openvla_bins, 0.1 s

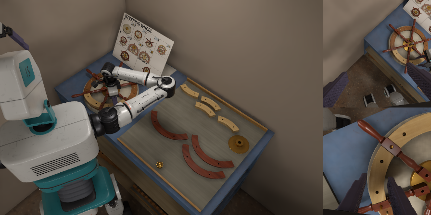R -261 -27 1557, 0 60 80, -30 -76 57, 45. L -630 -236 1153, 12 28 95, 97 -23 -5, 128. Base. Camera 1311, 0 -60 -80

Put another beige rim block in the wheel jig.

136 122 121 128 132 132 90 128 128 128 128 128 128 255 128 128 128
